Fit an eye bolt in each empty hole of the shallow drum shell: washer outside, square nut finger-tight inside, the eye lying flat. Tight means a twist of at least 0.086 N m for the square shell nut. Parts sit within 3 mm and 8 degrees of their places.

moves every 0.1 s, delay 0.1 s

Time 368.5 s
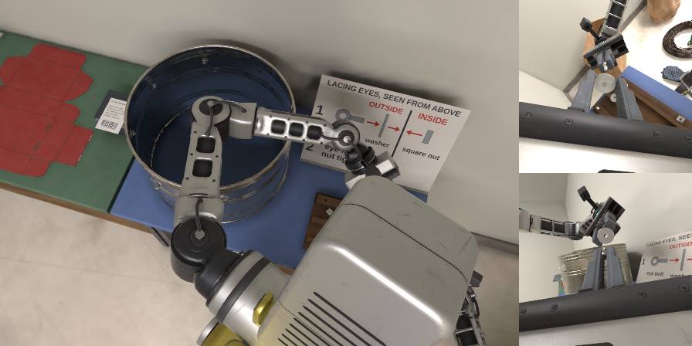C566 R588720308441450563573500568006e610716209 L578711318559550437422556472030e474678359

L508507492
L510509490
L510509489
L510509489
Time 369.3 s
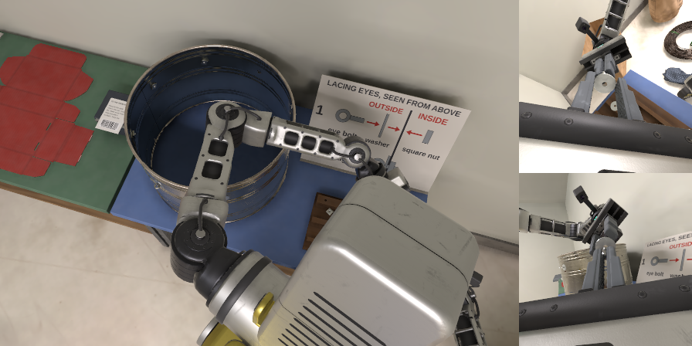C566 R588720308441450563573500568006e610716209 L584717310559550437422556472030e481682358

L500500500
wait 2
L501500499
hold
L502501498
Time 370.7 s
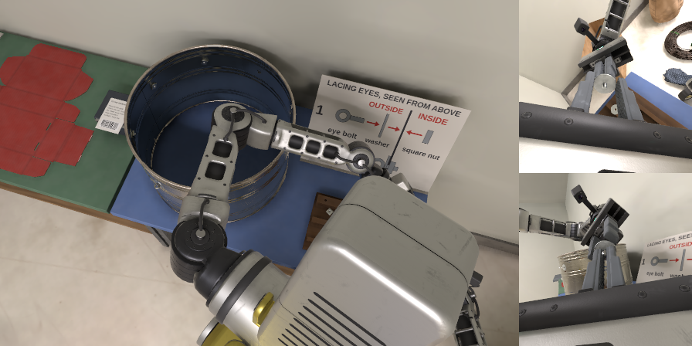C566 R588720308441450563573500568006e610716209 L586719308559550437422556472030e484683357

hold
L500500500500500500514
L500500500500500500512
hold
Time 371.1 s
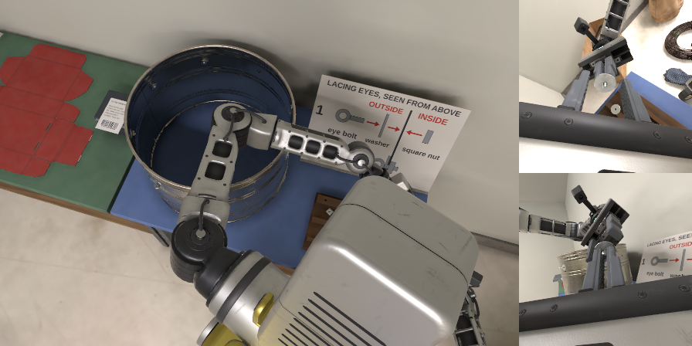C566 R588720308441450563573500568006e610716209 L586719308559550437422556472044e484683357

hold
R501500499
R506500493 L498498502
R513500486 L495496505
R522500477 L492495508501500501500
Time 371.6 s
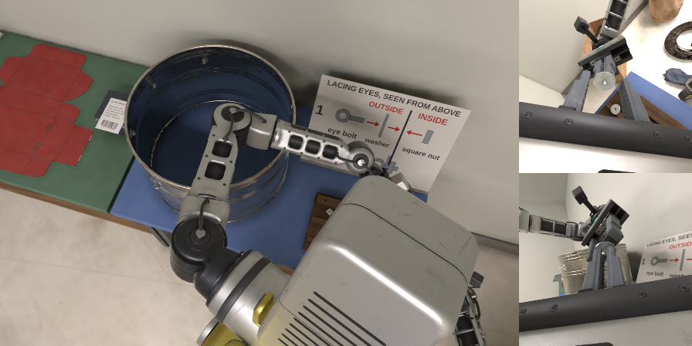C566 R589720307441450563573500568006e611716208 L586718309559550437422556471042e483682357

R529500470 L490497510503501502500
R526499474 L491508508508502504500
R517500482 L493521504513504506500e508486502
R508500491 L496536501519507510500e522483500
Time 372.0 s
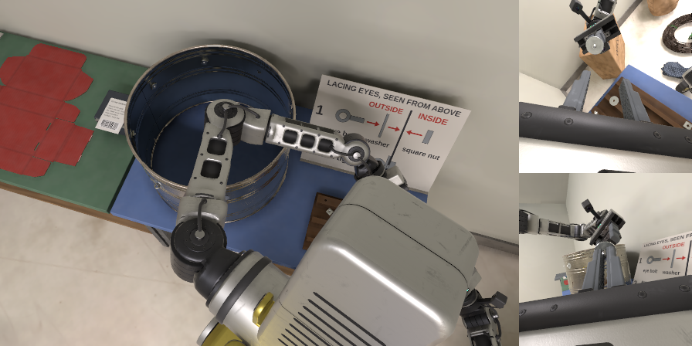C566 R599720296441451564573500568006e613712201 L582719312557556439420555476042e481679358

L499546499524508512500e534482497
L500550497525509514500e541483493
L498549498525509515500
L498545501525510515500
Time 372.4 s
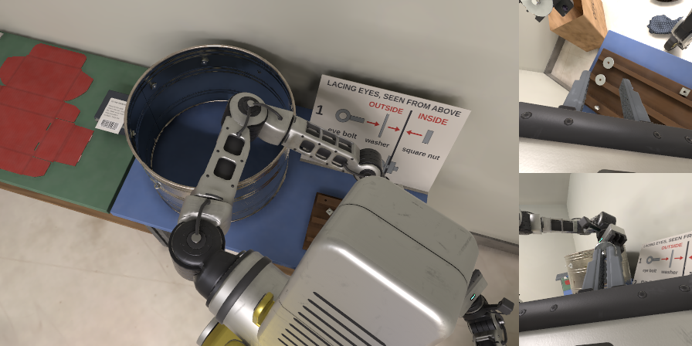C566 R601720294441450563573500568006e613711200 L581737312539581456410544503042e494672357

L497541503525511516500
L496535503522511516500
L496528504519509515500
R500500500 L497520503514507511500
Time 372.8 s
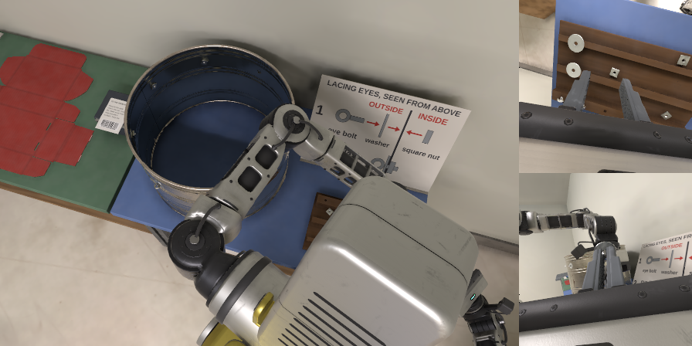C566 R601720294441450563573500568006e613711200 L580757313509599488406513532042e518671345

L498512501509505507500
L499505501
hold
hold
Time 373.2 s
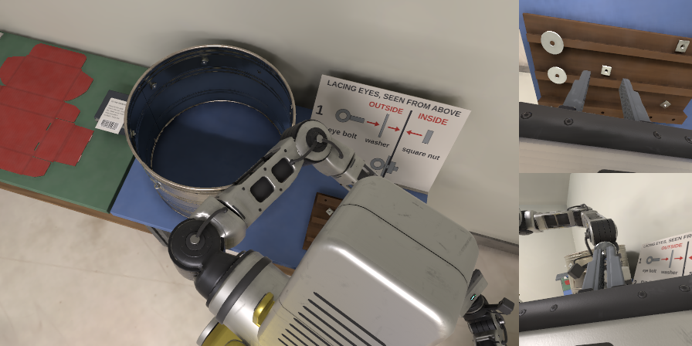C566 R601720294441450563573500568006e613711200 L579762314500600500408500538042e522671341

hold
L500508500500500500482
L500516501
L500522501
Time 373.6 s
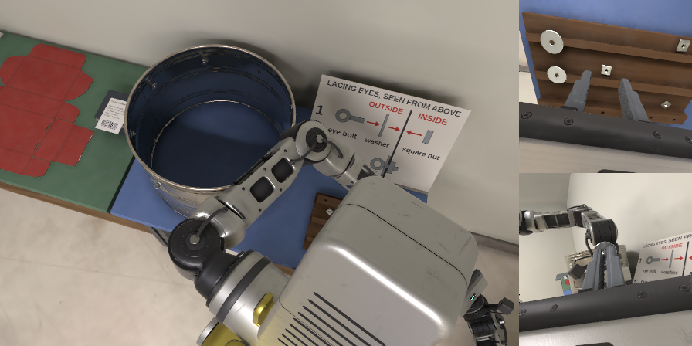C566 R601720294441450563573500568006e613711200 L579763314500600500408500538025e522672341

L500523501
L500518500
L500510500
L500504500
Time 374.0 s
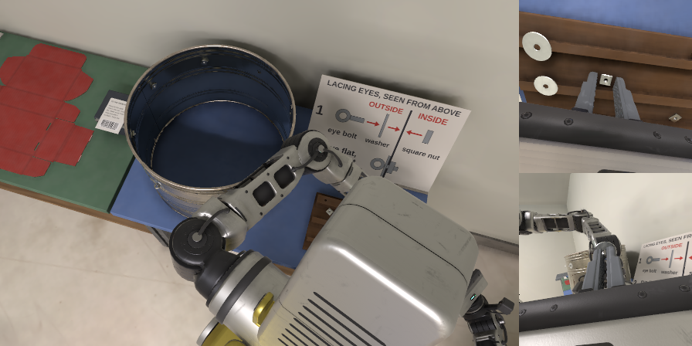C566 R601720294441450563573500568006e613711200 L579772314500600500408500538024e523678338

L500501500500499500500
hold
hold
L500500500500500500476
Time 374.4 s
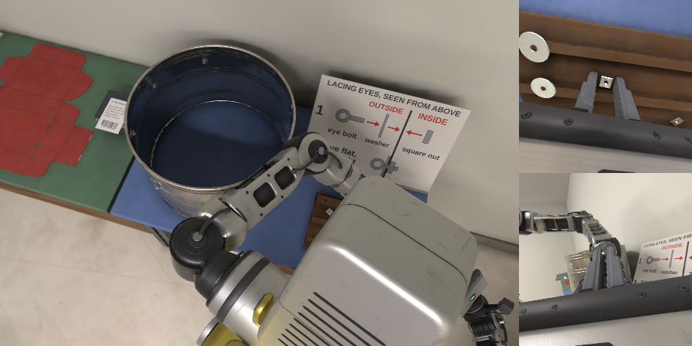C566 R601720294441450563573500568006e613711200 L579773314500600500407500537024e523679338

hold
hold
hold
L500498500
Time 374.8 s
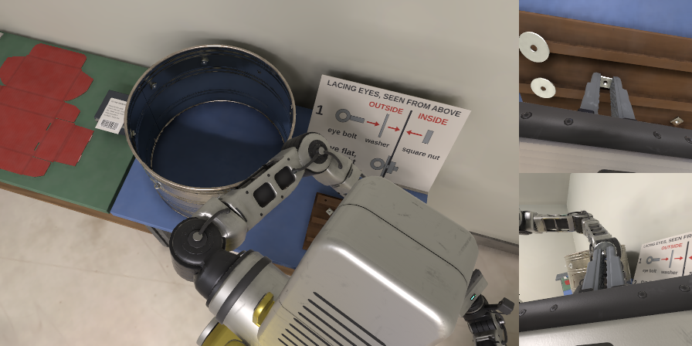C566 R601720294441450563573500568006e613711200 L579773314500600500407500537015e523679338

L500495500500499500500
L500489500499494499500
L501481500497488497500
L500473500495480496500
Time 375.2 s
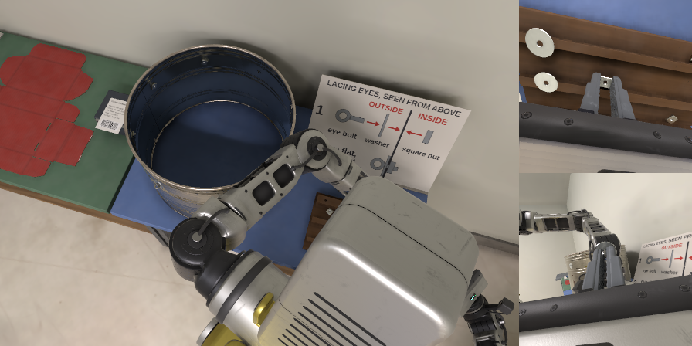C566 R601720294441450563573500568006e613711200 L579770314501600499405502531015e523677339

L498466501493471495500e482477518
L494463503490464494500e474476522
L489463506488460494500e466478524
R497500503e501498502 L484465510486458495500
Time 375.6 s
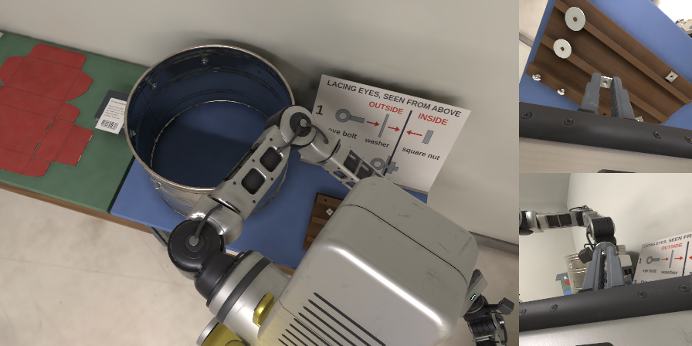C566 R601720294441450563573500568006e613711200 L577755315513599490402511484015e515668347

R490501506499499499500 L480466512484458496500
R479502513497498497500 L478467514482458497500
R467504521496497496500 L477468514480459499500
R459504527496497495500 L477467514479460500500
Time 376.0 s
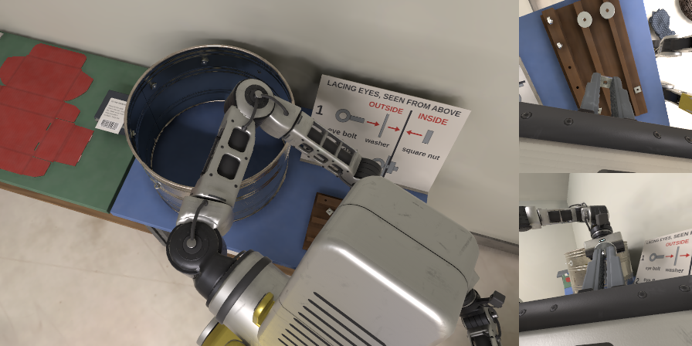C566 R595721298438453563572500570006e613711201 L568739321528593479432504427015e494661357

R454505529495497494500 L476468515478461501500
R452506530495496494500e497506522 L476467515476462502500
R451506531495496494500e497505526 L476467514474463503500
R451506531494496494500 L477467514473465504500
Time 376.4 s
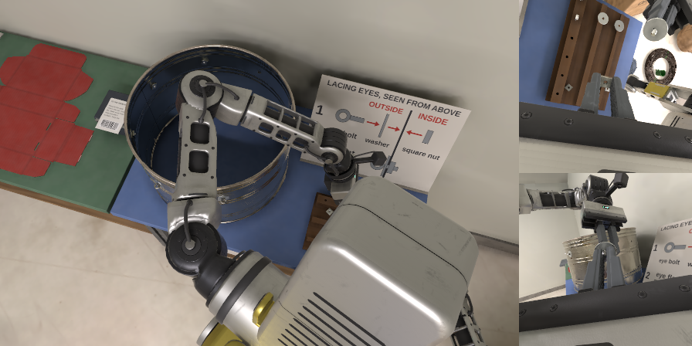C566 R574723311431463562567499574006e611715209 L558725327543585468485472405015e470659360

R451506531494496493500 L477467515472466505500
R451506531494496493500 L476466515471467506500
R451506531494496494500 L476466514469469507500
R452505530495497494500 L475468514468470508500
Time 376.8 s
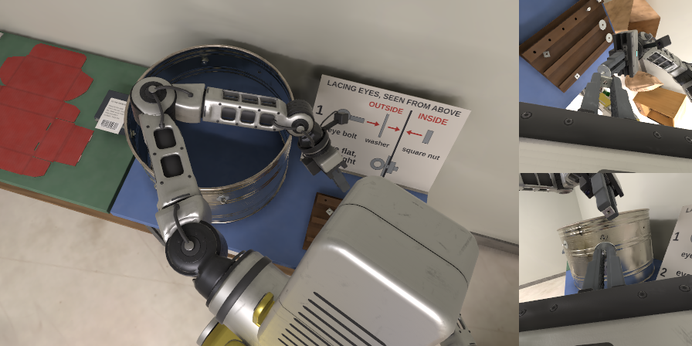C566 R553726325424475560562499578006e608718223 L547709334555573459534436432015e448659356

R454505529495497494500e488498537 L475470516467471508500
R460504526495498495500e488496535 L473474516466473509500
R467501523497499497500e487498529 L470479517464475510500
R476500517498499498500 L468486518463477511500
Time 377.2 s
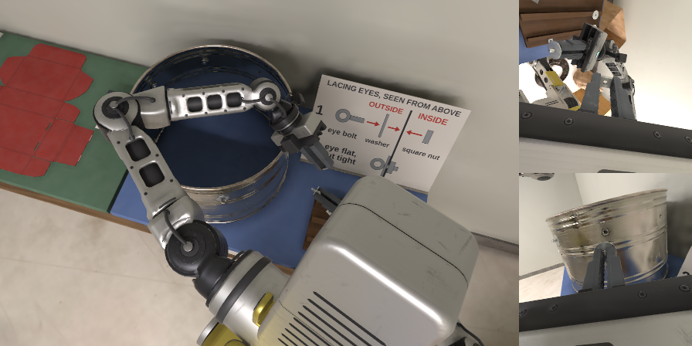C566 R532727339420485558559500581006e601718242 L534696342567556451564423500015e429661346

R486499510 L465492519463479511500
R493499505500500500500 L464496519462481512500
L463497520461482513500
L464499520460484513500
